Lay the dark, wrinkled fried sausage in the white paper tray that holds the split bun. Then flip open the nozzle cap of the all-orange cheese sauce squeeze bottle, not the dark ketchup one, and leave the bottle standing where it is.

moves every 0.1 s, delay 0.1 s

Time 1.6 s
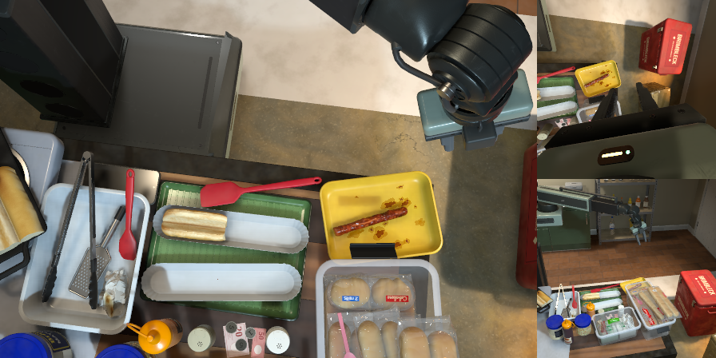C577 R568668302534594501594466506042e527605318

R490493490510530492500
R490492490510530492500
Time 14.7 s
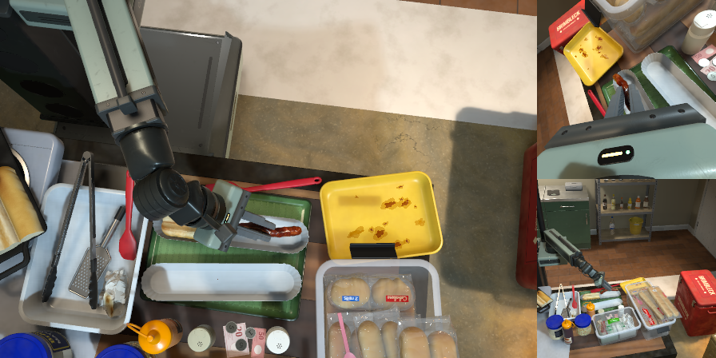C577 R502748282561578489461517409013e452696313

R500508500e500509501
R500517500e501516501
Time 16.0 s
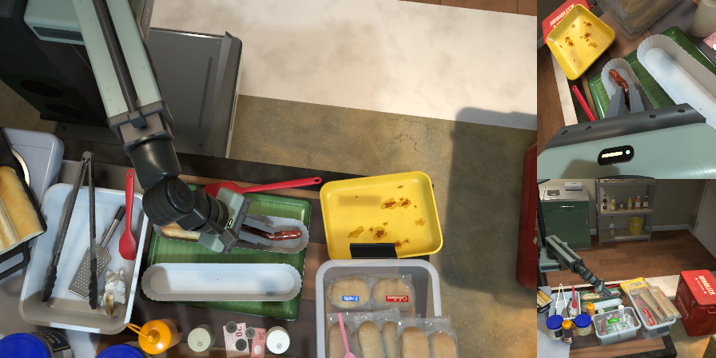C577 R502764282561578488461517409013e452711313

hold
hold
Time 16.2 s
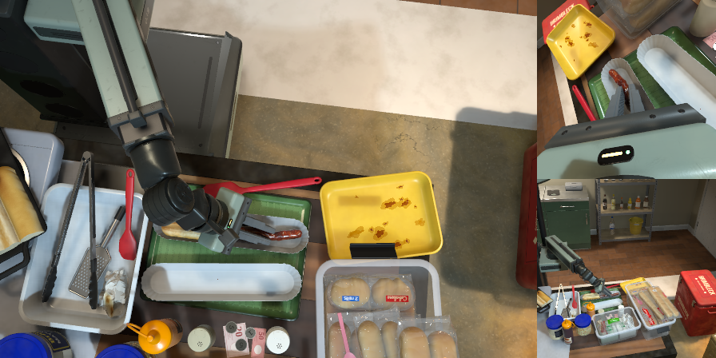C577 R502764282561578488461517409021e452711313

hold
hold
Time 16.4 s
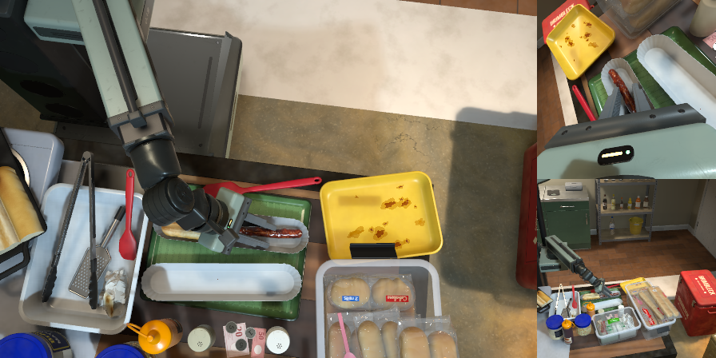C577 R502764282561578488461517409026e452711313

hold
R500495500e500496501
R500489500e500489501
R500482500e500483501
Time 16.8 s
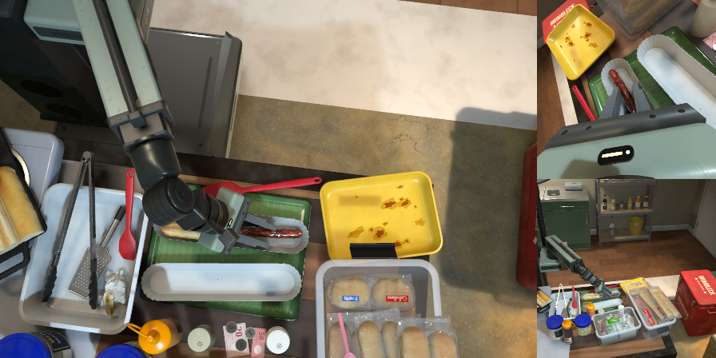C577 R502763282561578488461517409026e452711313

R500476500e498479502
R500471500e496478502
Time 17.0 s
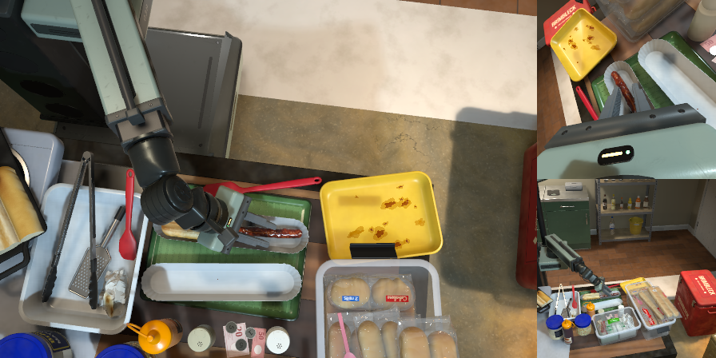C577 R502759282561578488461517409026e452707313

R500472500e497478502
R500474500e499478502
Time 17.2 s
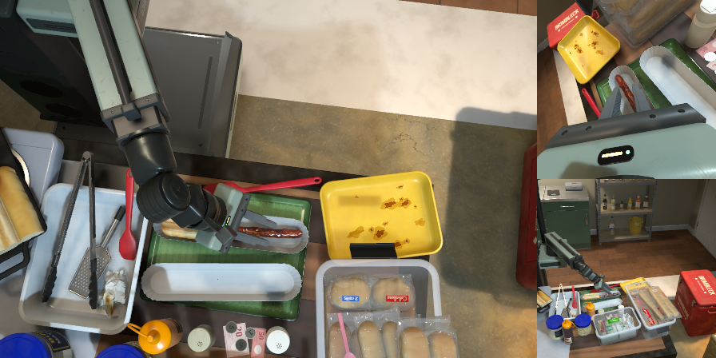C577 R502754282562577488462517409026e451702313

R500474500500500502500e499478502
R500475500e500478502
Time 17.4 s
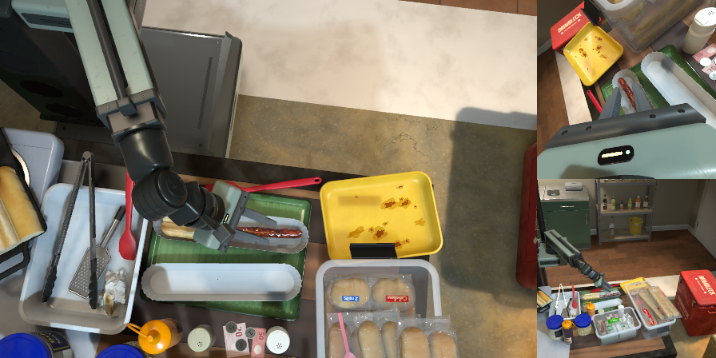C577 R502749282563577488462517409026e451697313

R500475500e500478501
R500475500e500478501
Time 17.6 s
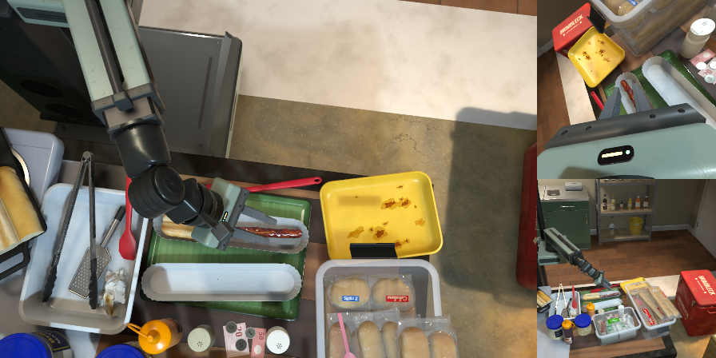C577 R502744282563577488462517409026e451692313

R500475500e500478501
R500474500e499478501
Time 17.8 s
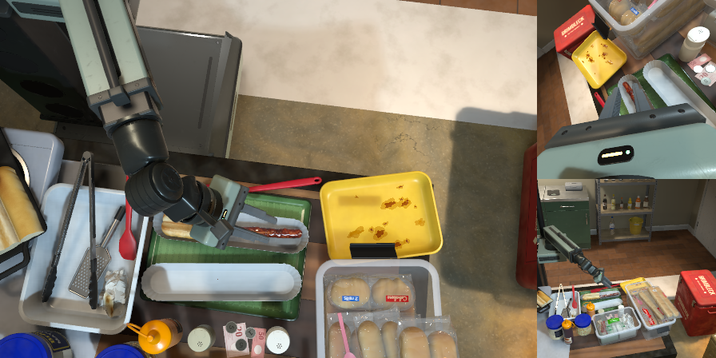C577 R502739282563577488462517409026e451687313

R500474500e499478501
R500477500e501478501
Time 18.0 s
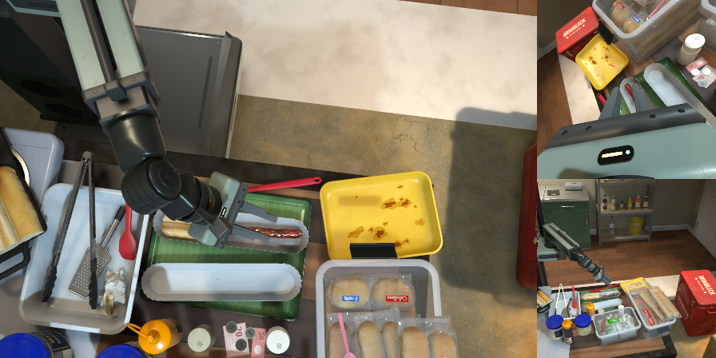C577 R502734282563577488462517409026e451682313

R500483500e504480500
R500490500e503488500
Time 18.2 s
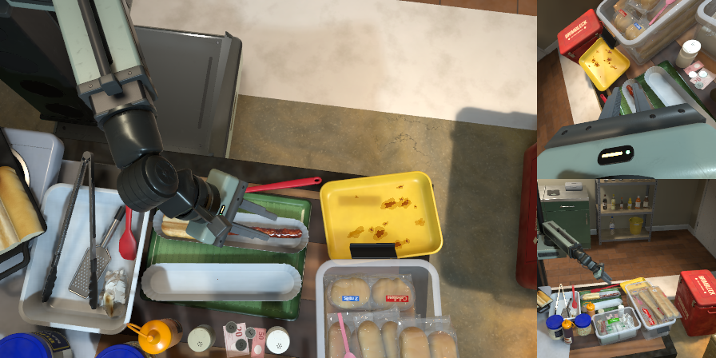C577 R502729282562577488462517409026e451677313

R500497500
hold
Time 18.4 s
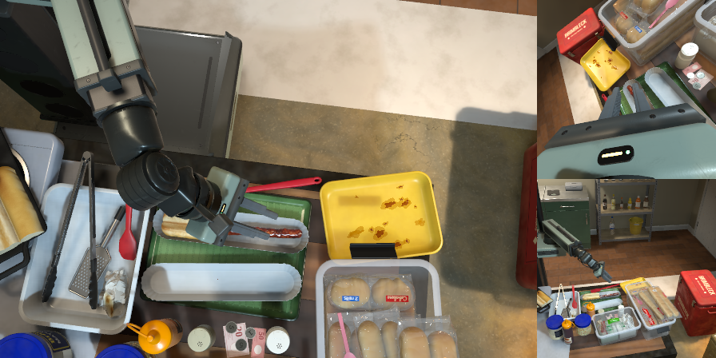C577 R502726282561578488461516409026e452674313

hold
hold
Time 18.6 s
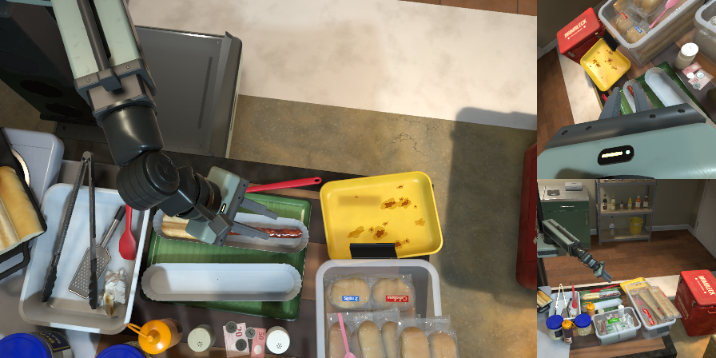C577 R502726282561578488461516409026e452674313

R494499497499500499500
R488498493498501499500
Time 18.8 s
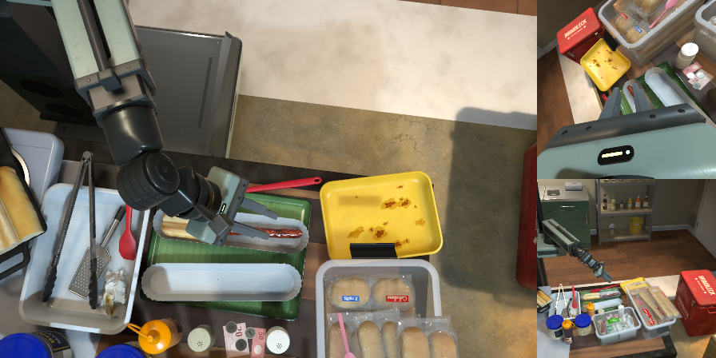C577 R501726282561578488461516409026e452674313

R480496488497501498500
R473495484496501497500
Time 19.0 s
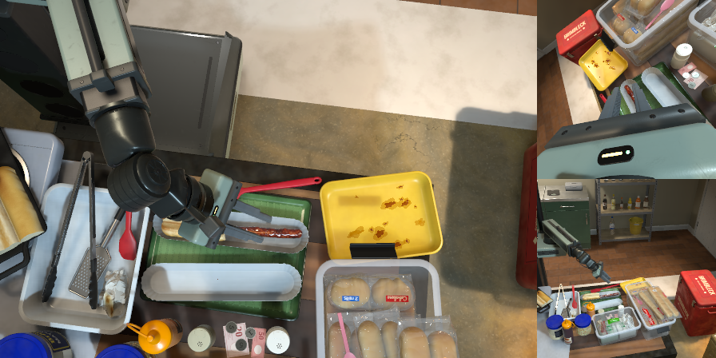C577 R498726280562577486461515409026e449674313

R465493480494501497500
R460492477493501497500
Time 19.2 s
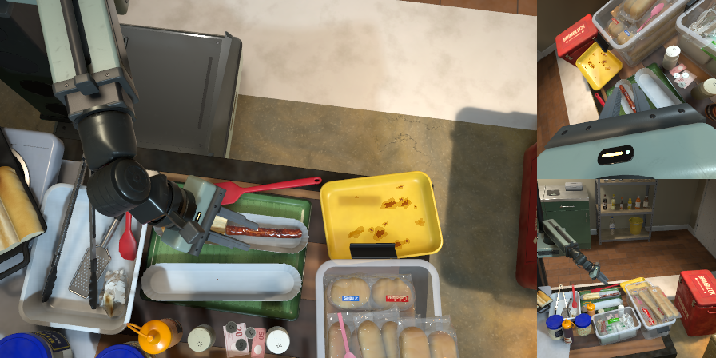C577 R491724276564575483461513409026e444674312

R458491475493501496500
R458491475494502496500
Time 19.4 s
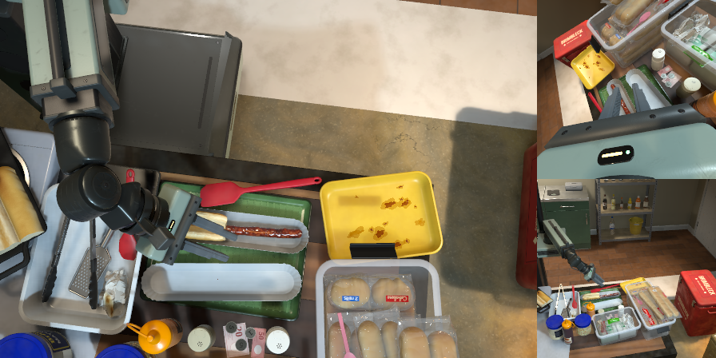C577 R482723271566573479460509409026e436674310

R458491476494502496500
R459491477493501497500
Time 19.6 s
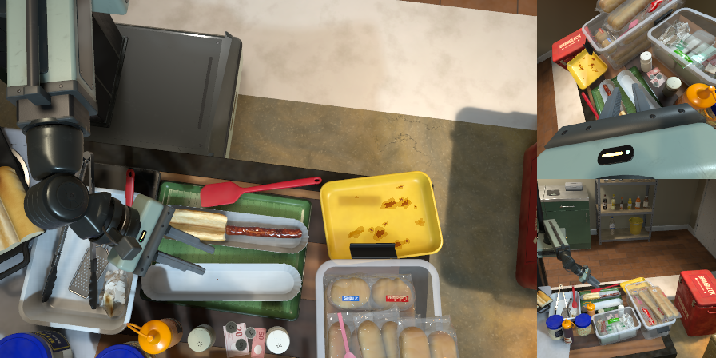C577 R473720266567569475460507409026e427674307

R465491479494501497500
R472492483495502497500
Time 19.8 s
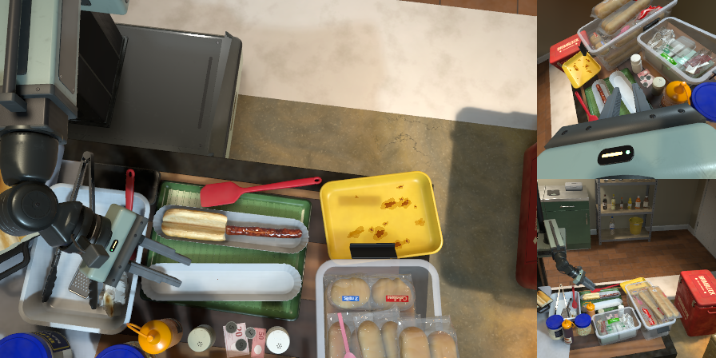C577 R464718261569566471459503409026e419674305

R479495488
R486497492498501499500
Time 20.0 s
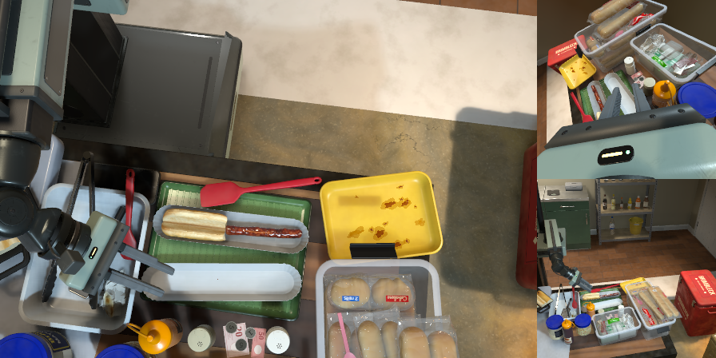C577 R459717257570564468458501409026e413674303

R493498495
R499499499499500500500
